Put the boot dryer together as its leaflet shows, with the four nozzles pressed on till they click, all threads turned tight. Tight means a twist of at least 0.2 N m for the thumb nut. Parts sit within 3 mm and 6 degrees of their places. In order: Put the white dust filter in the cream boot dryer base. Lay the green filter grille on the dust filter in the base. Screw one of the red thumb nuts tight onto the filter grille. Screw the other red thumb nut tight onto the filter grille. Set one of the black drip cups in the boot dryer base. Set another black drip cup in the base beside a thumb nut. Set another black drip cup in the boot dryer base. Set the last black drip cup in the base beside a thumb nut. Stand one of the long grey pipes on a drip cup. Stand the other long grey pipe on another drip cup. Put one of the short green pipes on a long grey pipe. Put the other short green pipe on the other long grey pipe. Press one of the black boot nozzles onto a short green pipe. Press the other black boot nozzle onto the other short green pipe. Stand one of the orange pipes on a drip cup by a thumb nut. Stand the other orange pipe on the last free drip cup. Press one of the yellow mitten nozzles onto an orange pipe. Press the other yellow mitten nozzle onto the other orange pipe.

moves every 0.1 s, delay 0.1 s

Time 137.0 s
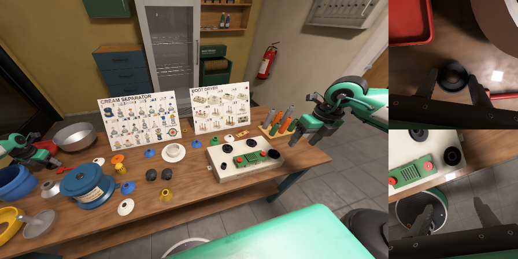C542 R602594334500600500600500509074e658553261 L310651347500598517600500502055e347567258 E485542

L502474499e498485494
L507473497e496484493
L519470493e492480483
L532467488
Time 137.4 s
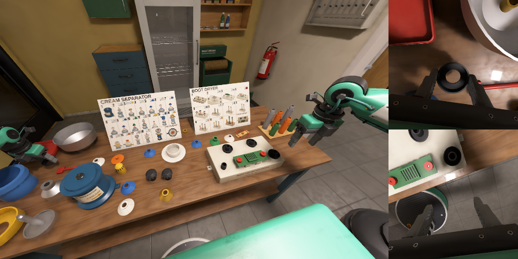C542 R602594334500600500600500509074e658553261 L312641347500598518600500502055e346561255 E485542

L542465485
L548466483
L552468482
L552469482
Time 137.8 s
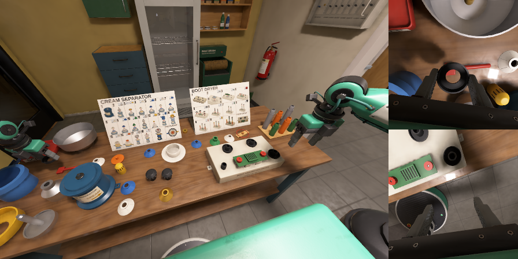C542 R602594334500600500600500509074e658553261 L329627341499598518600500502055e342553242 E485542

L553470482e497488481
L553471482e498488484
L551474482e499491489
L548476483
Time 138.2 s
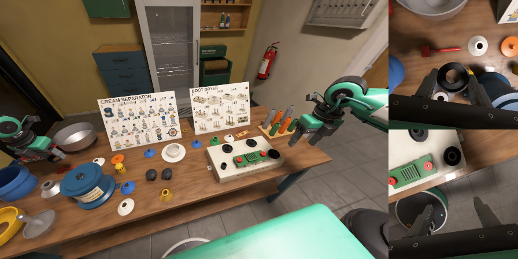C542 R602594334500600500600500509074e658553261 L351615334499598518600500502055e340549233 E485542

L539481486
L529485490
L516492494
hold
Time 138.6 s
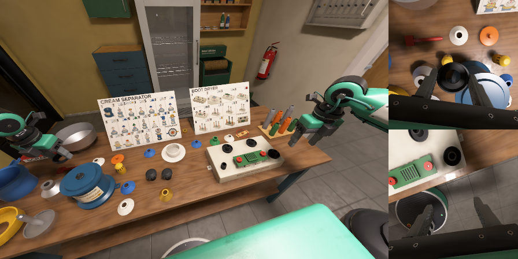C542 R602594334500600500600500509074e658553261 L365608329500598518600500502055e339546230 E485542

L501499499500500500500
hold
L503499500
L518499500
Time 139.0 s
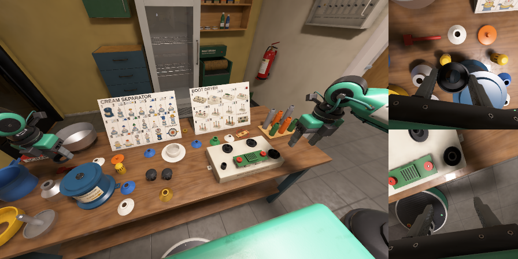C542 R602594334500600500600500509074e658553261 L366608329500598517600500502055e340546230 E485542

L536500501
L553501502e506492526
L562502502e509488533
L567502501500501500500e511488537
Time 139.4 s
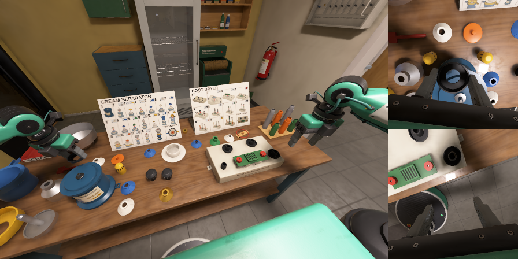C542 R602594334500600500600500509074e658553261 L383609330499598517600500502055e341545236 E485542

L568503501e514491542
L568504501e518491546
L567505502e522492549
L567506502e526493551
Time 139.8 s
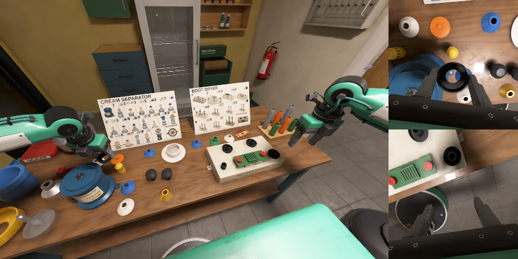C542 R602594334500600500600500509074e658553261 L411610331499598517600501502055e346540253 E485542

L568506502e531494553
L567507501e535496552
L567507501e540499552
L566507502e544500550
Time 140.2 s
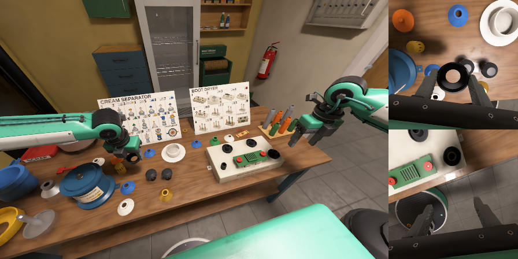C542 R602594334500600500600500509074e658553261 L439613332499599517600501501055e359537274 E485542

L566507502e549500548
L566508501e553502545
L566508501501500500500e555505541
L566509502e559508538
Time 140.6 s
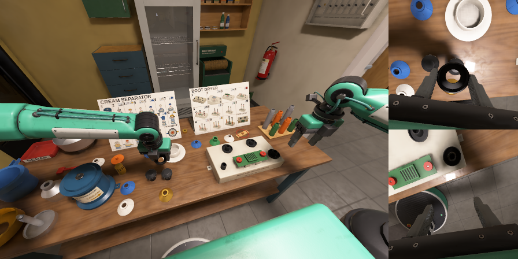C542 R602594334500600500600500509074e658553261 L467617333499599517600501502055e379537295 E485542

L566509502e560508533
L566509502e560508528
L566509501e561509523
L566509502
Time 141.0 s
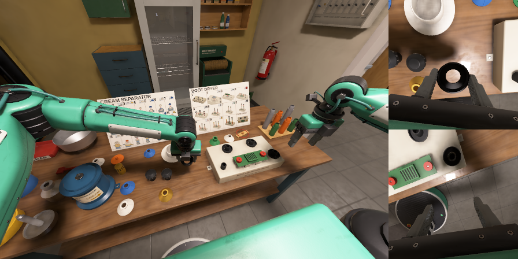C542 R602594333500600500600500509074e658553261 L495621334499599517600501502055e404540309 E485542

L565508502
L563508502
L558508501e556511505
L546506501
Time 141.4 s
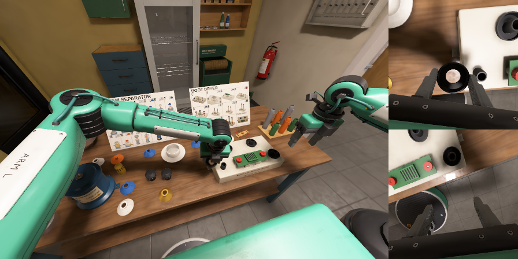C542 R601594333500600500600500509074e657553261 L522625335499599517600501502055e430545315 E485542

L533504501
L516502501
hold
hold
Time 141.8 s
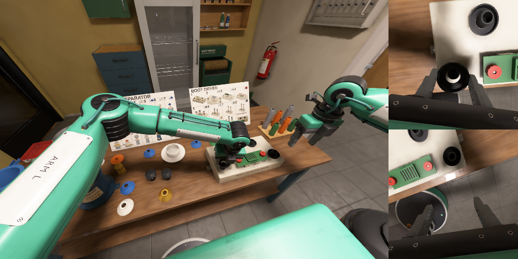C542 R601594333500600500600500509074e657553261 L534627336499598517600501502055e444548316 E485542

hold
hold
L500499499
L500500499
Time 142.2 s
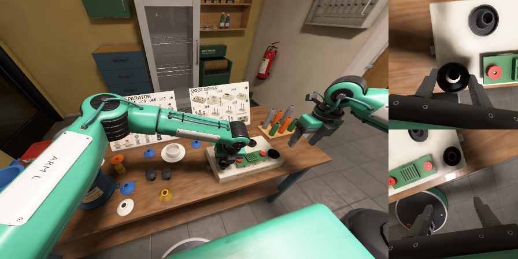C542 R601594333500600500600500509074e657553261 L534627336499598517600500501055e444548316 E485542

L501501499
L501504499500500499500
L500506499
L499509499
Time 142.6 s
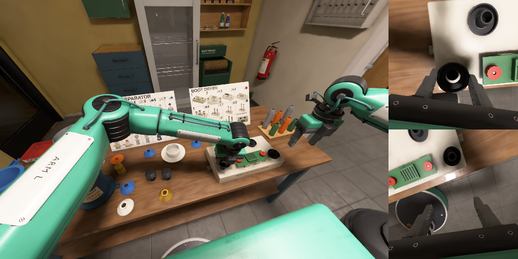C542 R601594333500600500600500509074e657553261 L534628336500599517600500501055e445549316 E485542

L499512499
L500514498
L500513498
L500511499
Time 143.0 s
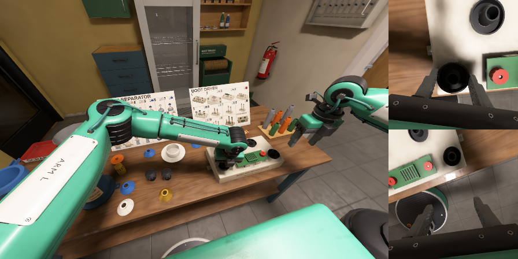C542 R601594333500600500600500509074e657553261 L534634336500599517600500501055e445552316 E485542

L499507499
L499504499
hold
hold
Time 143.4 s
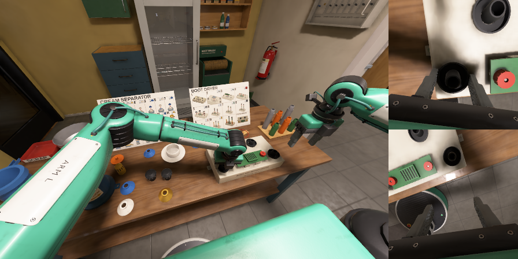C542 R601594333500600500600500509074e657553261 L534637336500598517600499501055e445555316 E485542

R499499499 L499499499500500500519
hold
hold
L500499499
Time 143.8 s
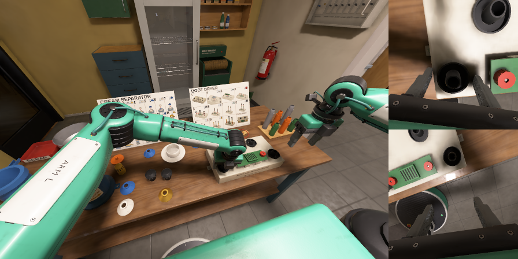C542 R601594334500600500600500509074e657553261 L534637336500599517600499501074e445555316 E485542

R498499501 L500497499e504497500
R489502512501501500500e498504520 L498484498e499489499
R478506525501502500500 L493470496e491480499
R469509535500503500500 L477467490499498500500
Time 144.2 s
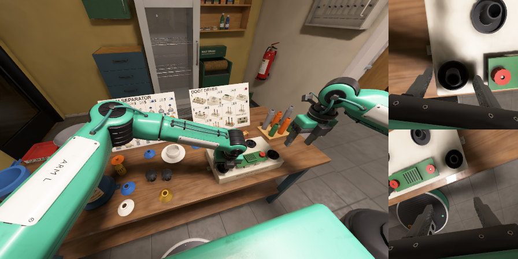C542 R598596337500600500600500508074e657553264 L534633336500598517600499501074e445553317 E485542

R466508541500504500500 L460468484499497500500
R465509540500504500500 L447479477498496499500
R468509536501503500500 L441488474498496499500e444487494
R475506528501503500500 L439496473498495500500e444491491
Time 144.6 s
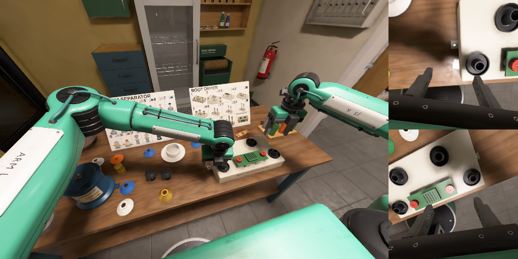C542 R585599353500600499600500503074e651558286 L517622328501599516600498506074e430544315 E485542

R483504520 L440500472498495500500e446495488
R491503511501501500500 L440504472497495500500e443497484
L439504473497496500500
L439506473498496500500
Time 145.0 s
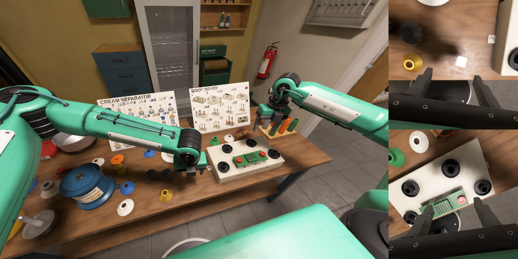C542 R579602361500600500600500501074e646561298 L493623317501599513599498512074e406541310 E485542

L439507473498495500500
L440508473498495500500e444503468
L440508473497495500500e443502462
L440508473498496500500e445503456
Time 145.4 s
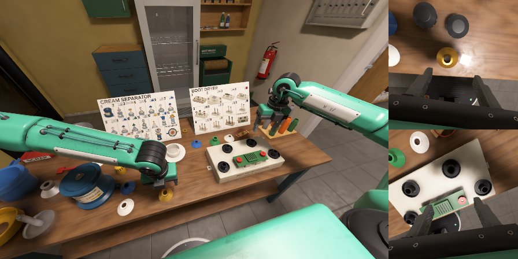C542 R579602361500600500600500501074e646561298 L468626307501599511598497519074e382542298 E485542

L440508473498496500500e447505450
L440507473498496500500e448505443
L440508473497495500500e452507437
L441508474498495500500e455508430
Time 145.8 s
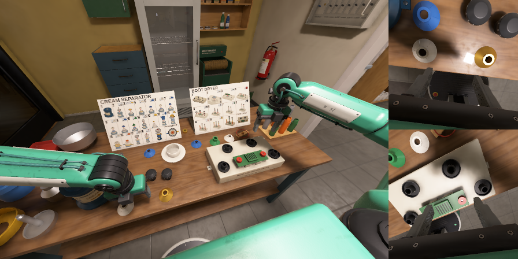C542 R579602361500600500600500501074e646561298 L443629296501600508597497525074e360543277 E485542

L441507474498496500500
L440506473498496501500
L441506474498495501500
L440505474498495500500e483523407
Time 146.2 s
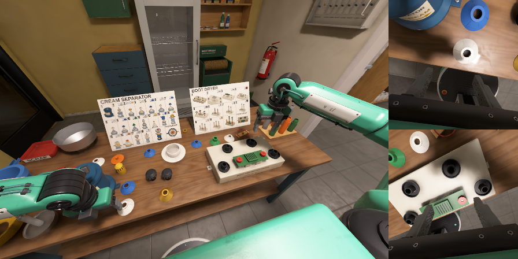C542 R579602361500600500600500501074e647561298 L419632286501600505595498531074e343548245 E485542

L440504474498496500500
L439502473498496501500
L441500475498495501500
L443498476498495501500
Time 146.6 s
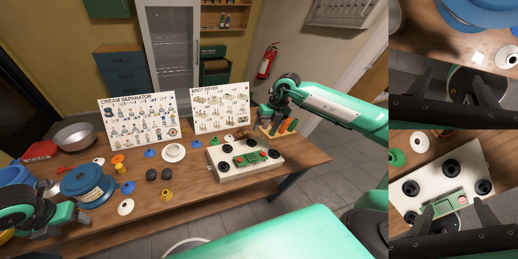C542 R579601361500600501600500501074e647561298 L395633275501600503593498537074e339557205 E485542

L448497478498496501500
L459496482498497501500
L470496488
L484497494e505506488
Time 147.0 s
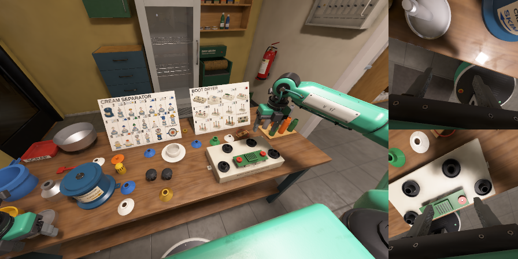C542 R579601362500600501600500501074e646561298 L375632267501600500591499542074e345563181 E485542

hold
L499499499
hold
L500499499500499500500
B500494500
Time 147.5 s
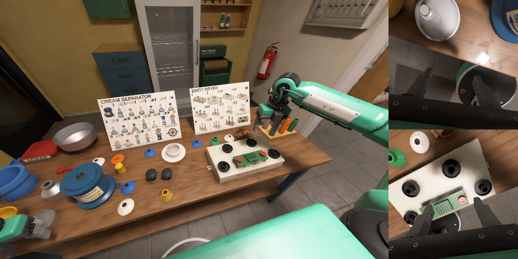C542 R579601361500600500600500501074e646561298 L372632266500600500591500542074e347565177 E485542

L500499500500500500500 B500483500
B501471500
B501459501
B501450501
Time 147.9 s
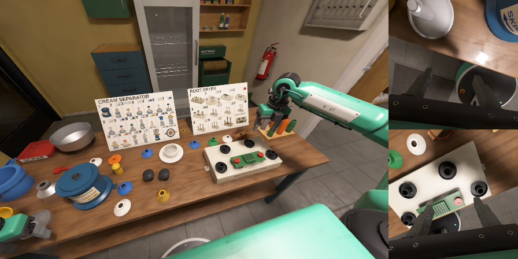C542 R580601362501600501600499501074e648561299 L373632266501600500591499542074e348565178 E485542

B501441501
B501436500
B501432501
B501432501
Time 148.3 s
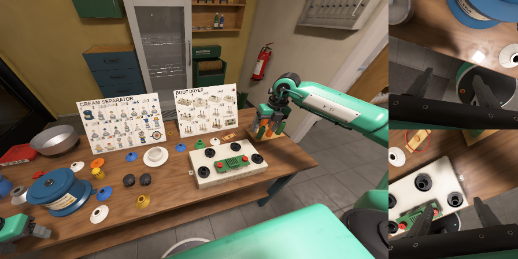C542 R580601362500600501600500501074e647561298 L373632266500600500591500542074e347565177 E485542

B502433501
L500500499 B501437501
B501444501
B501452500
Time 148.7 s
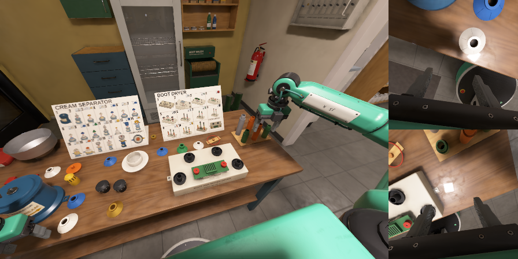C542 R579602361500600500600500501074e646561298 L372631266500600500591500542074e346565177 E485542

B501462500
B500474500
B500486501
hold
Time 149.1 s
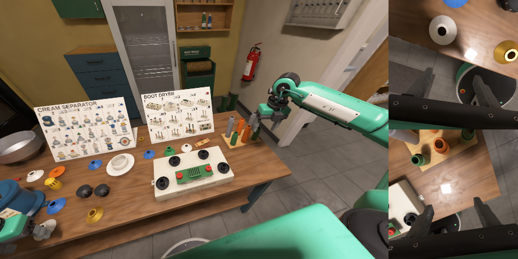C542 R579602361500600500600500501074e645561298 L372631266500600500591500542074e345565177 E485542

hold
hold
hold
R500500502500500500480
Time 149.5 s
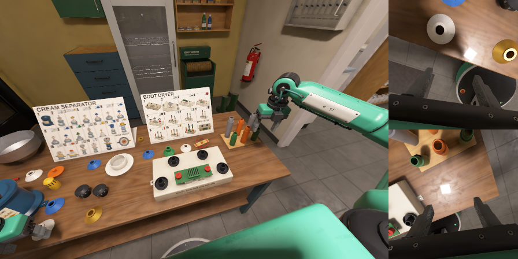C542 R579601362500600501600500501074e647561298 L373632266500600500591500542074e347565177 E485542

R491502513
R481503526
R473506538
R470507543
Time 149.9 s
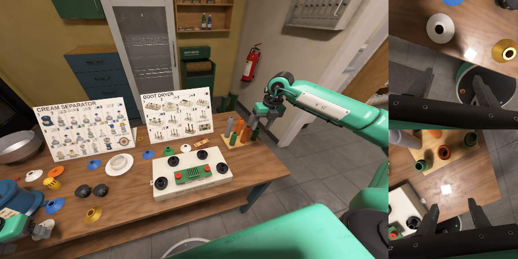C542 R575602367500600500600500501054e642563305 L372632266500600500591500542074e346565178 E485542

R469507545
R470506545
R471505543
R474505538
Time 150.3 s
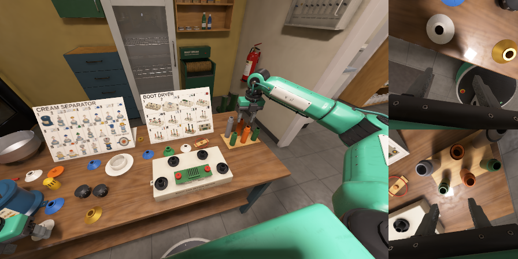C542 R563606386500600500600500501054e628567321 L372632266500600500591500542074e347565177 E485542

R479504530e472498523
R485502523e478497517
R493500512
hold
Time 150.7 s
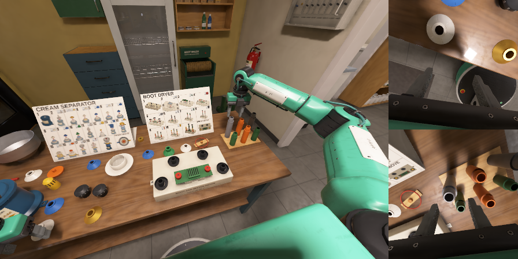C542 R554607399500600500600500501054e616566331 L373631266500600500591500542074e347565177 E485542

R501499500500500501500
hold
hold
R500512500
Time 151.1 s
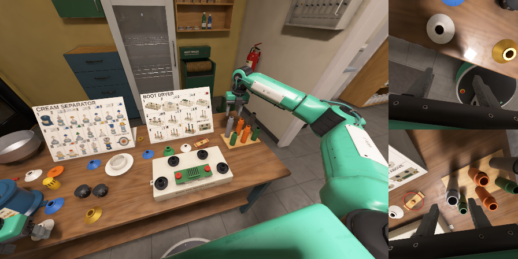C542 R553607400500600500600500501054e615566332 L373631266500600500591500542074e347565177 E485542

R500524500501501499500
R500531500
R500530500
R501528499
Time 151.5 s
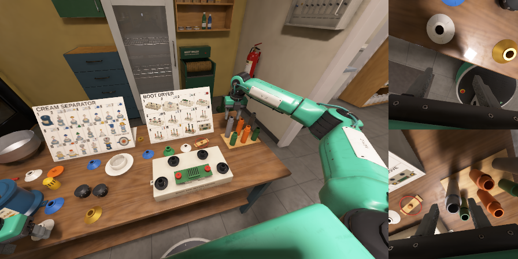C542 R553616400501600500600499500054e615570332 L373631266500600500591500542074e347565177 E485542

R501525499
R500519499
R500514499
R500507499
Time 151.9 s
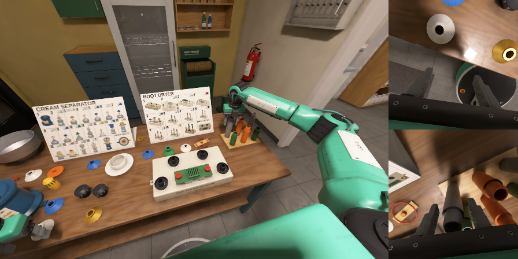C542 R553626400501600500600499500054e615574331 L373631266500600500591500542074e347565177 E485542

hold
R501499499
hold
hold
hold
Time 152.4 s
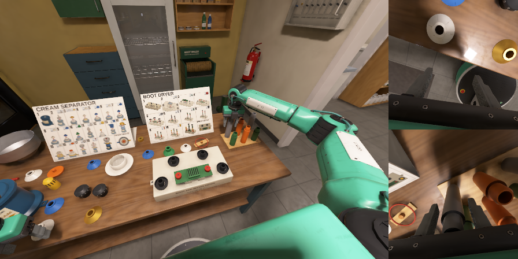C542 R553628400500600501600500500054e615574331 L373631266500600500591500542074e347565177 E485542

hold
R501499500
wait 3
R500499499500500500470
hold
hold
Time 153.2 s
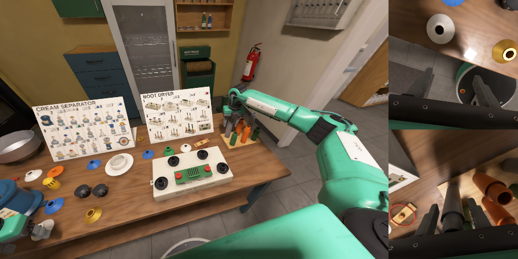C542 R553628401501600501600499500054e615574331 L373631266500600500591500542074e347565177 E485542

R501499499
hold
hold
R501493499
R501484499
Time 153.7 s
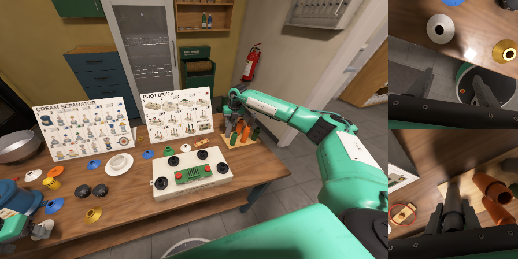C542 R553628401501600500600499500033e615574331 L373631266500600500591500542074e347565177 E485542

R498476498
R492474494
R482475486
R470475477
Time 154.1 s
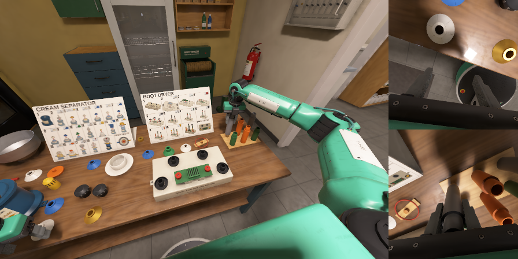C542 R552620400501600501600499500033e615572331 L373631266500600500591500542074e347565177 E485542

R460475470
R454476465
R450477463
R450480462499500501500
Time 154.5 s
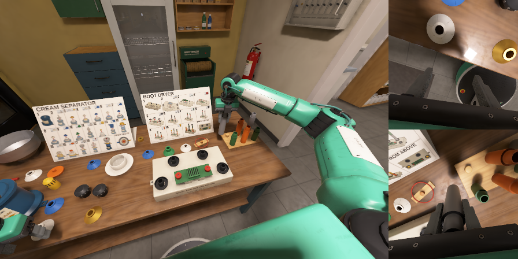C542 R536610388501600501600499500033e611569335 L373631266500600500591500542074e347565177 E485542

R450482462
R450484462e470485516
R448486461499499500500e468483516
R448488461e463488516
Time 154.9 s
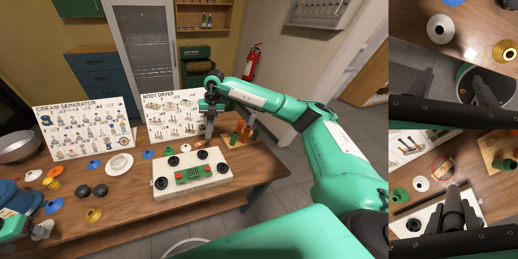C542 R515603373500600500600500500033e601567340 L373631266500600500591500542074e347565177 E485542

R448493461e460491515
R448497461e457485514
R450501462e457488511 Le499499502
R453506463
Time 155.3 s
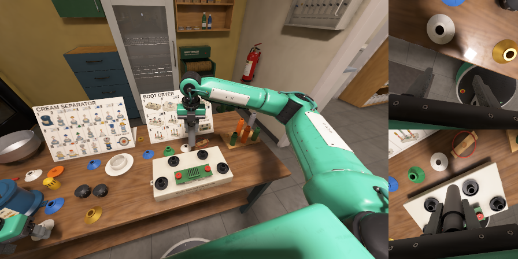C542 R493600357501600500600499501033e584560347 L373631266500600500591500542074e347565177 E485542

R460510469
R471513477
R482509486
R493504493500500501500
